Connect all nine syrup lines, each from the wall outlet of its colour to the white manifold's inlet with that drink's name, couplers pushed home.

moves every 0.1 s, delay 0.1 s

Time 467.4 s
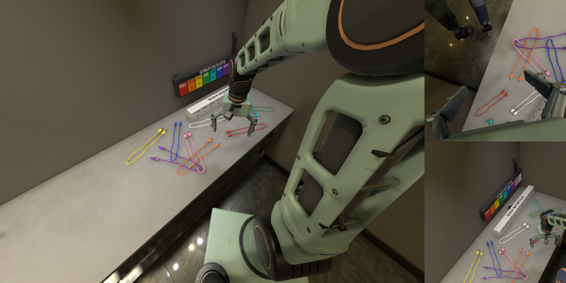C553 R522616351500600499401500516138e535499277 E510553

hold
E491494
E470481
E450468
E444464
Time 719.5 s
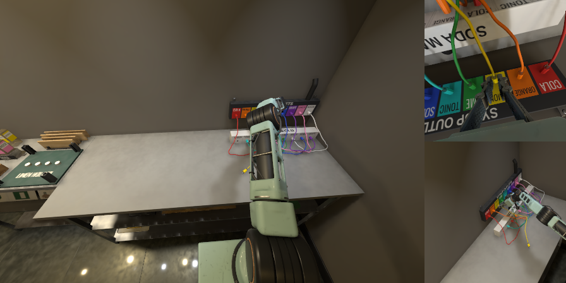C544 R581643464489570570401500485014e543566344 E496544

R499498509501501500500
R499497512500501500500
R499497511501501500500
hold
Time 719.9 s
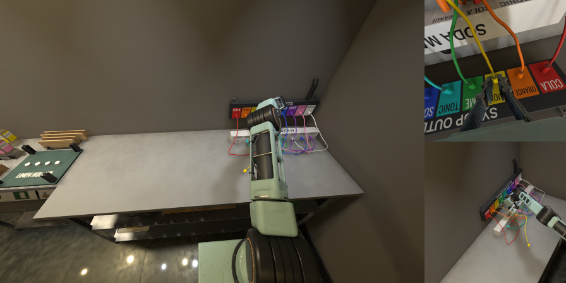C544 R581642465490572569401500486014e544569345 E496544

hold
R499498506502501500500
R499499504501502500500
R499500503
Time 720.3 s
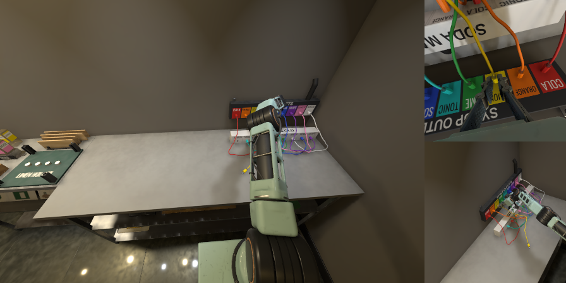C544 R581642465490572569401499486014e543568344 E496544

R499500501501501500510
R499500501500501500507
R500501500
hold
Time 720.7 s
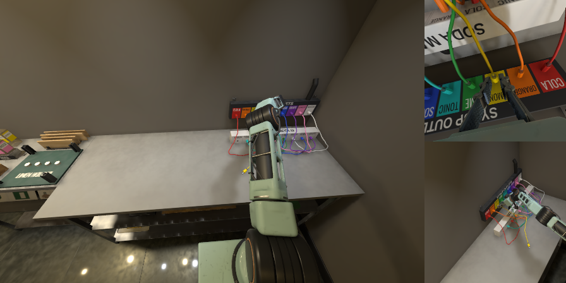C544 R581642465491572569401499488022e543568344 E496544

hold
R500500501501502500500
R499500501502504500500
hold
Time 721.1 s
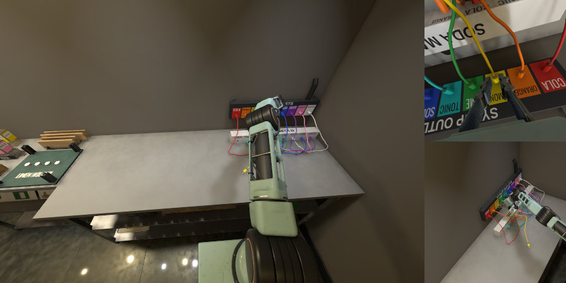C544 R581643465493571570401499490021e541567344 E496544

hold
hold
R500500500500500500478
hold
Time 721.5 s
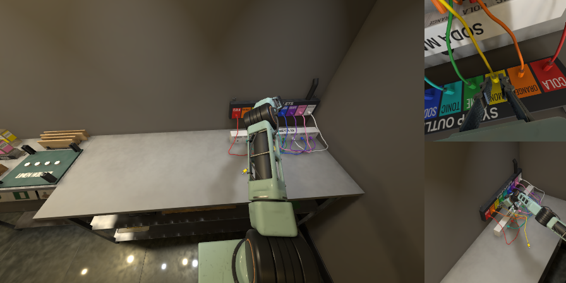C544 R581642465494571571400500492021e541566344 E496544

hold
hold
hold
hold
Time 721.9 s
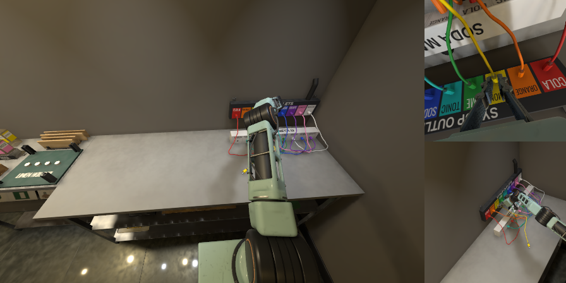C544 R581642465494571571400500492015e541566344 E496544

hold
hold
R499499505501500500500
R499498509502501500500
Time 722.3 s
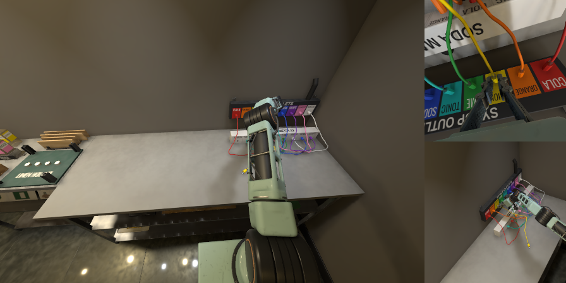C544 R581642466494571570400500492014e541567344 E496544

R499497514
R499497517503500500500
R498497519505500500500
R498497521507501500500
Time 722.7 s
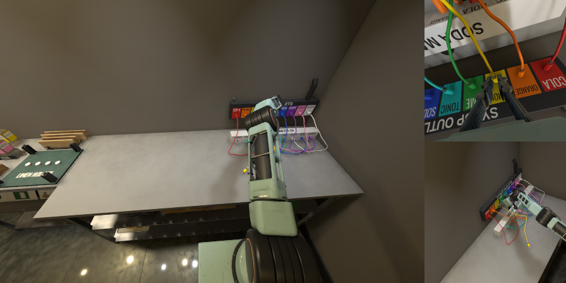C544 R581642467493571570400499491014e543569346 E496544

R498497521
hold
hold
R498498515505501500500
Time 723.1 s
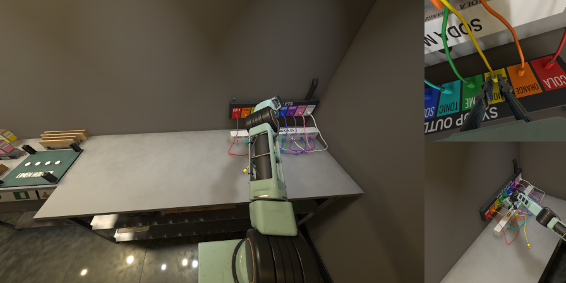C544 R581642469493570571400499492014e543570346 E496544

R498500514506502500500
R499500509504502499500
R499500504501501499500
R500500501500500500500
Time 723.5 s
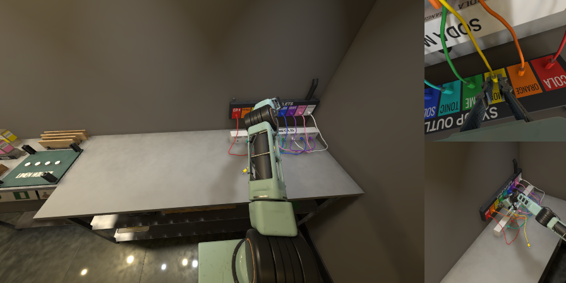C544 R581642467495569572400500493014e541567344 E496544

R500501500500500500500
R500501499
hold
hold
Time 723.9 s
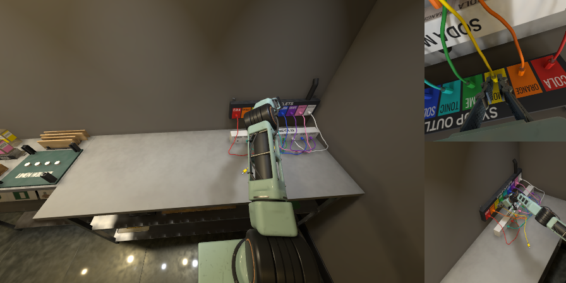C544 R581642467495569572400500493014e541567344 E496544

R500500499499500500515
hold
hold
R500501499500500500500
